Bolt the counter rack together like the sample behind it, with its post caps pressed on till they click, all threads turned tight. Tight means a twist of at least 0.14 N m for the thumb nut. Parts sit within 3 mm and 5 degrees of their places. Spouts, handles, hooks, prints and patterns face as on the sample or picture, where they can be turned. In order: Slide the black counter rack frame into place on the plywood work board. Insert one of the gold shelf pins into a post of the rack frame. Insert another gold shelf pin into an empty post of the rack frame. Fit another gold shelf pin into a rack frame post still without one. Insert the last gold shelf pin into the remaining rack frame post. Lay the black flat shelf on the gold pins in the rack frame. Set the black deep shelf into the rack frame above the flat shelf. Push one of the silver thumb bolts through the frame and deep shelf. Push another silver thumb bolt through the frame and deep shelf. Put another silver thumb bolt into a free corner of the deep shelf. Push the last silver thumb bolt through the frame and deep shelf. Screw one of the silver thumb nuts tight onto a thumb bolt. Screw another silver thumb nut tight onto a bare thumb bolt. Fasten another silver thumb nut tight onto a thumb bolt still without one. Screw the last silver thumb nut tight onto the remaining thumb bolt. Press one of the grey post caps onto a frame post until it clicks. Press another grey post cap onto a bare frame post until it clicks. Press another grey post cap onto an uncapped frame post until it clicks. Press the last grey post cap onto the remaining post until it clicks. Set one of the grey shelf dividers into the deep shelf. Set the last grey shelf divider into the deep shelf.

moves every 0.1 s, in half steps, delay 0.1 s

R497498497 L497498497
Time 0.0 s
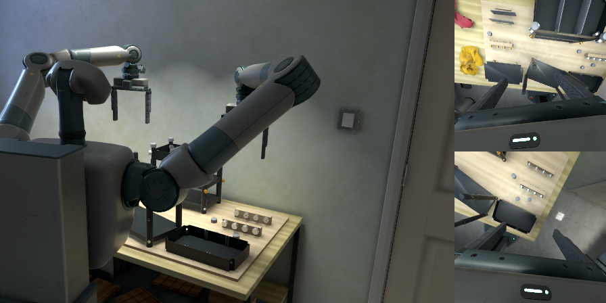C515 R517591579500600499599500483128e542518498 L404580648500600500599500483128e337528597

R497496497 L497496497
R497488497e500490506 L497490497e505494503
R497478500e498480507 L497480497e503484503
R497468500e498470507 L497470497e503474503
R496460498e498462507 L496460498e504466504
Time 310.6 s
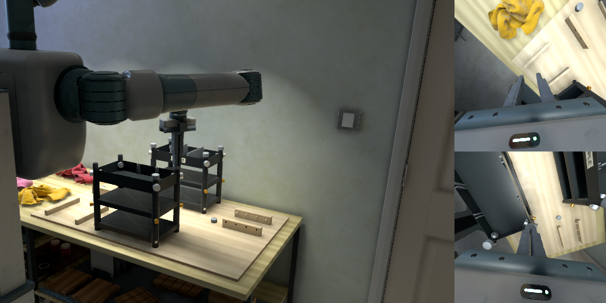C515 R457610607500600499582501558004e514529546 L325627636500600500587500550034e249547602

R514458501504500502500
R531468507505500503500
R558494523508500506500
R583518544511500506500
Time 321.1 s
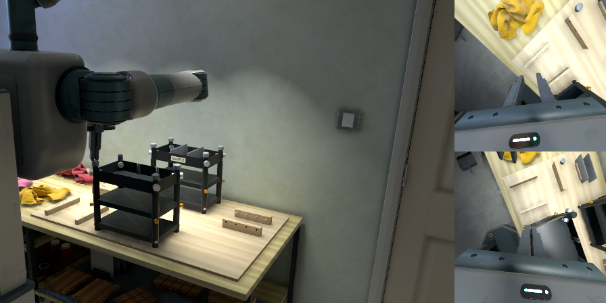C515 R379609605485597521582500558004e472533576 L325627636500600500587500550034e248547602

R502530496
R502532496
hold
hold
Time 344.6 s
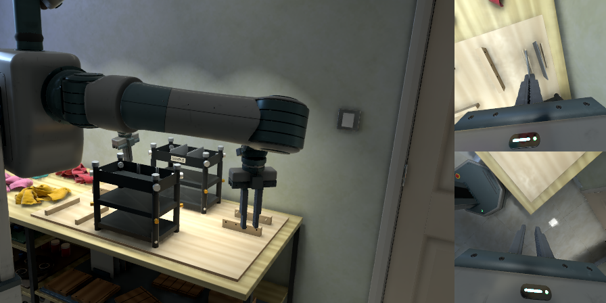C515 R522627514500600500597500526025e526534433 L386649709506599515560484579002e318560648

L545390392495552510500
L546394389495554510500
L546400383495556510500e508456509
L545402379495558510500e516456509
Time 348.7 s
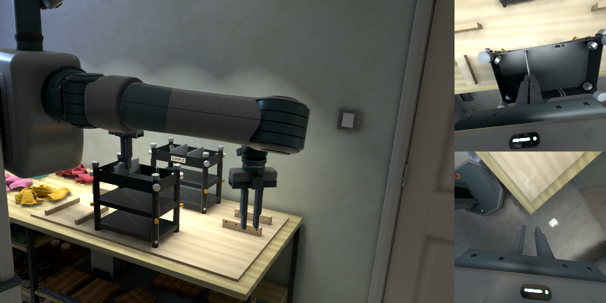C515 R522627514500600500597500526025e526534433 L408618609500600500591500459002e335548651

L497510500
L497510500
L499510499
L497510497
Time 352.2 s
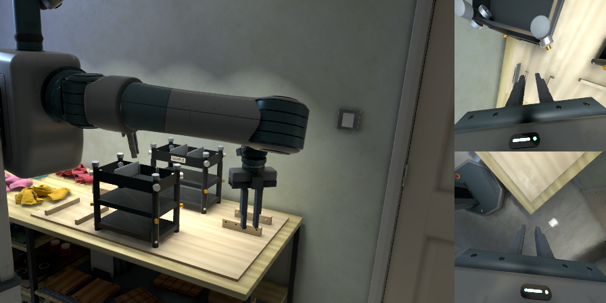C515 R522627514500600500597500526025e526535433 L396631697510596524496525403028e312546650

L472604619517540507500
L473608608514532506500
L474602588512524505500
L480586561
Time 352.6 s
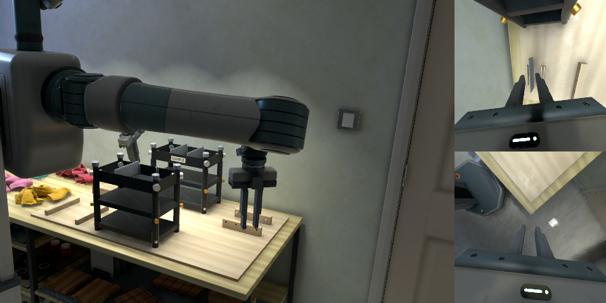C515 R522627514500600500597500526025e526535433 L391649719512595529470532410028e319556649

L488562535506508500500
L495534512
L499514501
hold
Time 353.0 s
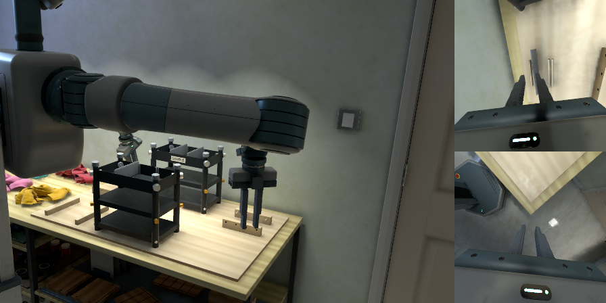C515 R522627514500600500597500526025e526535433 L388662728513594531464534413028e326564648

hold
hold
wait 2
L502498496
Le513496502
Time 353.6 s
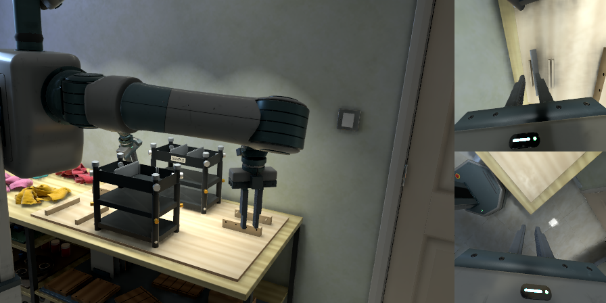C515 R522627514500600500597500526025e526535433 L388662728513594532464535413028e327564648

L502498496
hold
hold
L499496499
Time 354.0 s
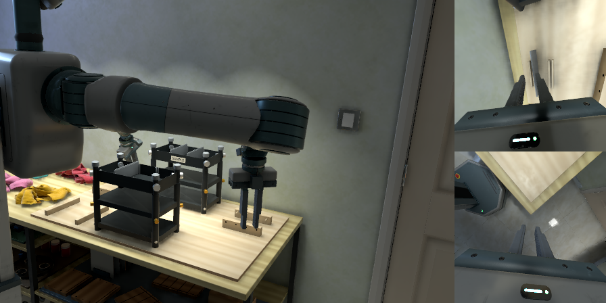C515 R522627514500600500597500526025e526535433 L388662727513594532464535413028e327563648

L499498499
L499506499
L499520499
L497532497
L499538499
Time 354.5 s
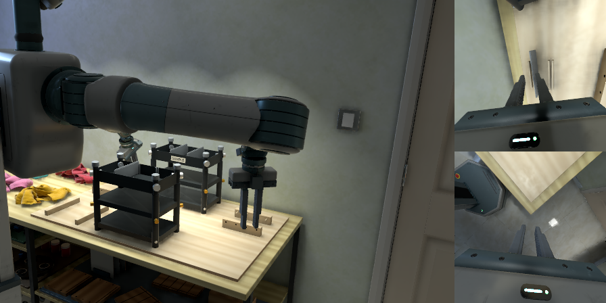C515 R522627514500600500597500526025e526535433 L388664728513594532464534413028e328564648

L497536497
L496532498
L496520498
L497510497500500500472
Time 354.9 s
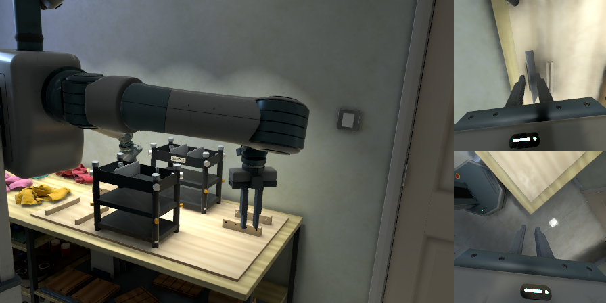C515 R522627514500600500597500526025e526535433 L388671728513594532464534413028e331568647

hold
L499498499
hold
hold
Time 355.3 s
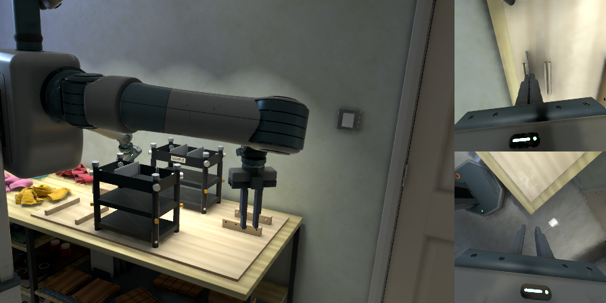C515 R522627514500600500597500526025e526535433 L388672727513594530463533413002e332570646

L503486506
L503476506
L503464506
L501456504
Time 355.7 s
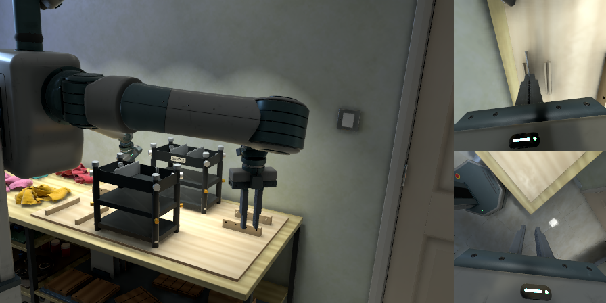C515 R522627514500600500597500526025e526535433 L388671727512595530462532413002e332569646

L498446486
L491436454503496497500
L484420420499494499500e413438511
L483406397496492498500
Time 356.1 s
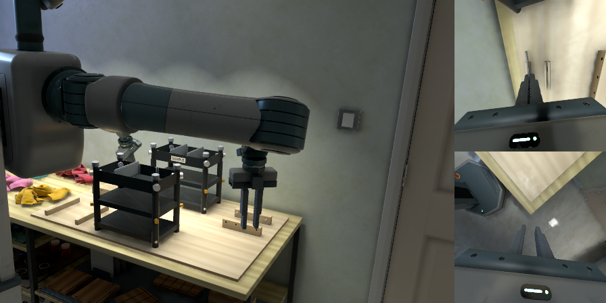C515 R522627514500600500597500526025e526535433 L388661723513594532465535413002e324563648

L485396384493488498500
L488394382492486497500
L494392382490482495500
L499392382490480495500
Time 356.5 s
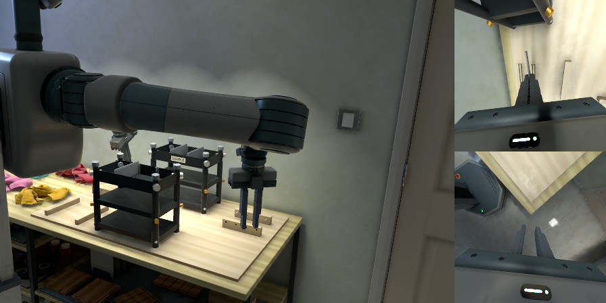C515 R522627514500600500597500526025e526534433 L386644703513594531472533410002e307552647

L508392383489474497500
L511392383488470495500e484458501
L518392382485466495500
L523394382485462495500
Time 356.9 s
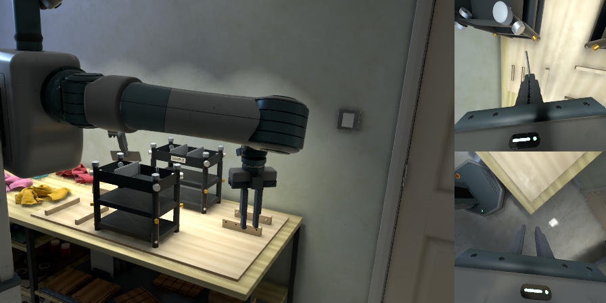C515 R522627514500600500597500526025e526535433 L388623681511596527491528404002e298542646

L533398381485456495500
L540404380482452495500
L551412377481446493500
L558420376479440495500e588474520
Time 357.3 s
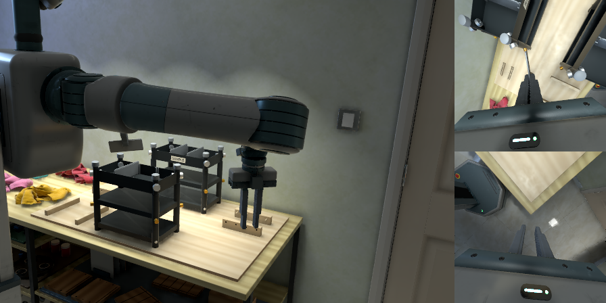C515 R522627514500600500597500526025e526535433 L394608663509597522515520403002e302539648

L568434375480436496500e608474521
L573448375479432497500e621478518
L579470373480432499500e625494514
Re504494507 L581484371480432499500e631500506
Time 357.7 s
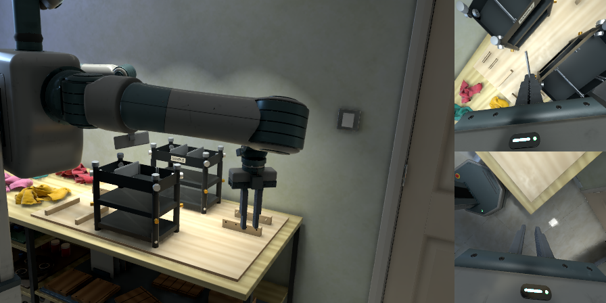C515 R522627514500600499597500526025e526535433 L407597642505599513552509415002e318535651

L578508368483436499500e633510499
L574526367484438501500
L564542367487446501500
L552552372489456502500
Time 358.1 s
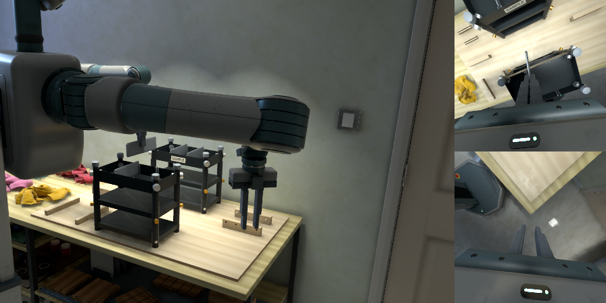C515 R522627514500600500597500526025e526534433 L422599619501600505581502441002e341536652

L537550394492468500500
L521540422494478500500
L510524454496486498500
hold
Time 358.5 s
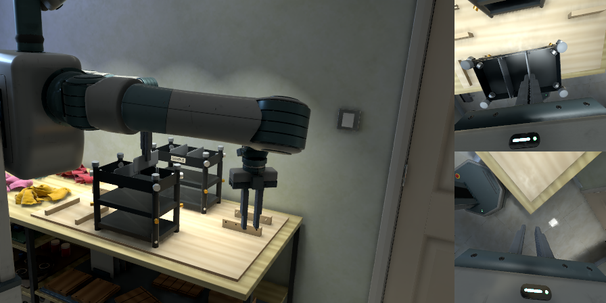C515 R523627514500600500597500526025e526534433 L429607601500600501591500458002e358542649

L497502494
hold
hold
hold
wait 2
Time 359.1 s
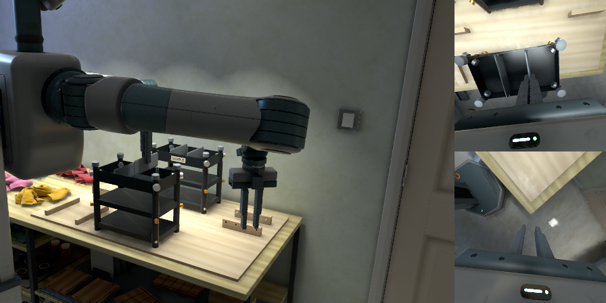C515 R522627514500600500597500526025e526534433 L429608600501600500591500459002e359544649

L494498503
hold
hold
hold
L497500500
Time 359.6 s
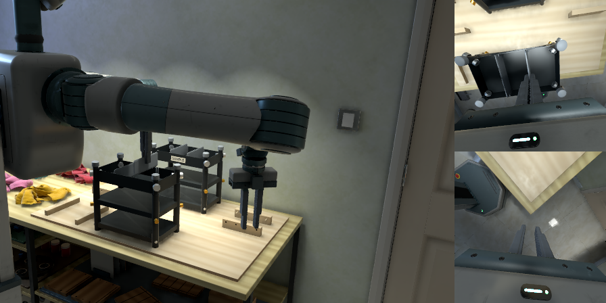C515 R522627514500600500597500526025e526534433 L429608600501600500591500459002e359544649

L497504500
L499508501
L497510503501500501500
L497510503
L497510500
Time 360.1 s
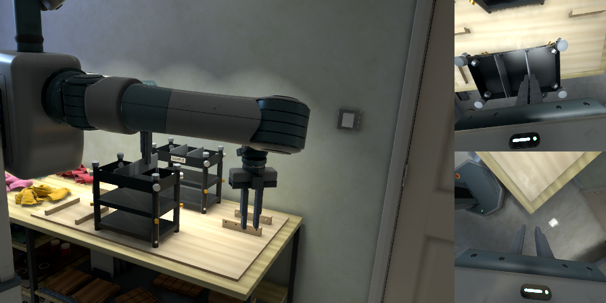C515 R522627514500600500597500526025e526534433 L429609601500600500591500459002e359545649

L497510500
L497510500
L497510500
L497510500
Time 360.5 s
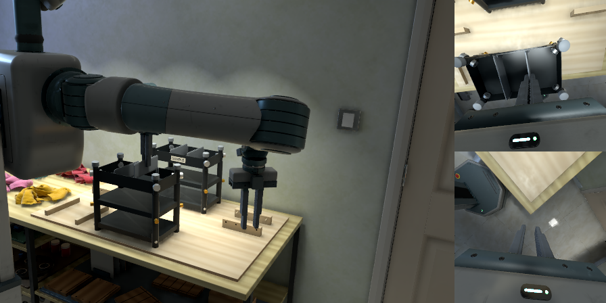C515 R523627514500600500597500526025e526534433 L429612601500600501591501459002e359546649

L497512500
L497512500
L497512500
L497510500
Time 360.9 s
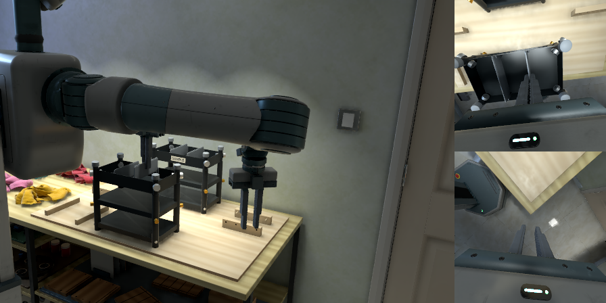C515 R522627514500600500597500526025e526534433 L429614601500600501591501459002e359547649

L497510500
L497510500
L497510500
L497510500
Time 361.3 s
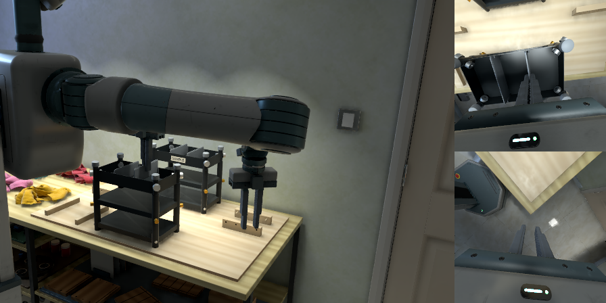C515 R522627514500600500597500526025e526534433 L429616601500600501591501459002e359549648

L497510500
L497512500
L497512500
L497512500
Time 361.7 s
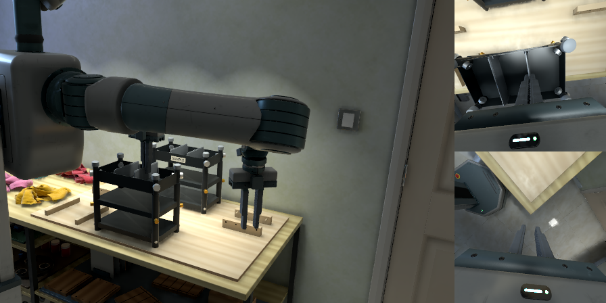C515 R522627514500600500597500526025e526534433 L429618601500600501591501459002e359550648

L496510501
L496510501
hold
L497502500
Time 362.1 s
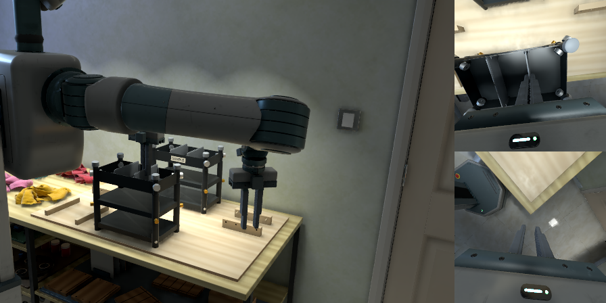C515 R522627514500600500597500526025e526534433 L429620601500600500591500459002e359552648

hold
hold
L497500500500500500518
hold
hold
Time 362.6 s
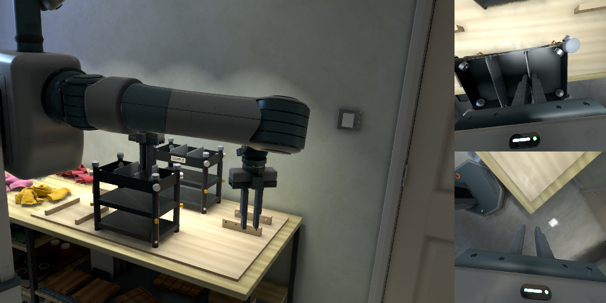C515 R522627514500600500597500526025e526534433 L429621601499600500591501459020e359552648

hold
L496496498
L496486498
L497472500
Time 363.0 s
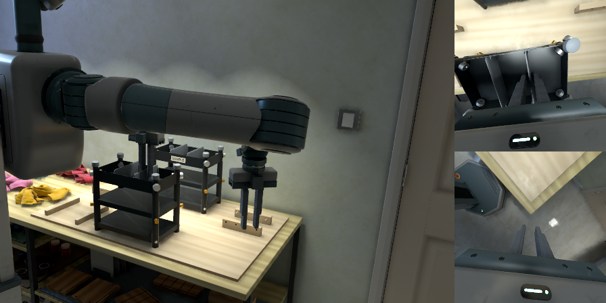C515 R522627514500600500597500526025e526534433 L429621601499600500591501459020e359552648

L497458500
L497446500500500500525
L497434500e504456504
L497426500
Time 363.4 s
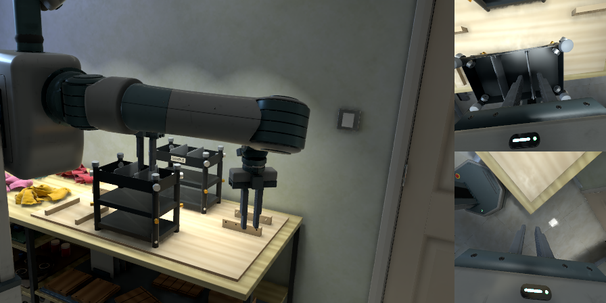C515 R522627514500600500597500526025e526534433 L429613601500600500591501459045e359548648

L496432498
L496448498
L497468500
hold
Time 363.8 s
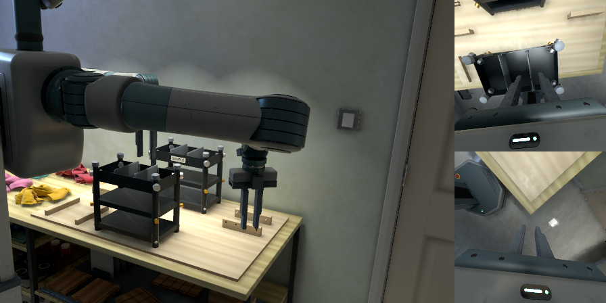C515 R522627514500600500597500526025e526534433 L429602601500600500591500459045e360541649

L497496500
hold
hold
hold
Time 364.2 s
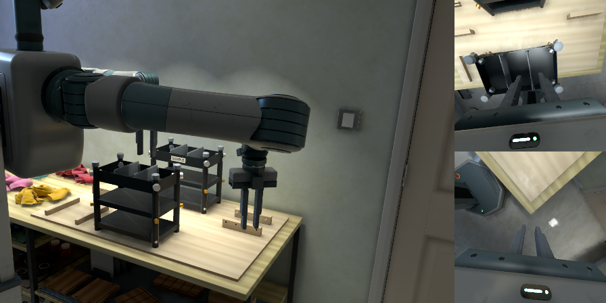C515 R522627514500600500597500526025e527534433 L429601601499600500591501459045e360540649

hold
hold
hold
hold
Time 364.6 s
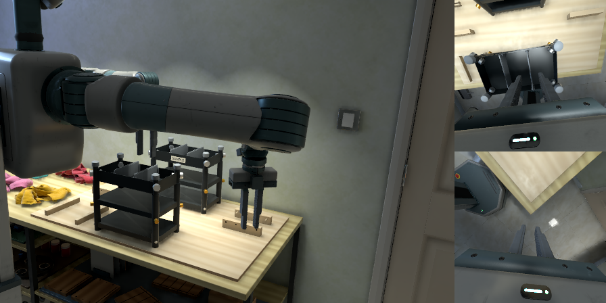C515 R522627514500600500597500526025e526534433 L429601601499600500591501459045e360540649

done
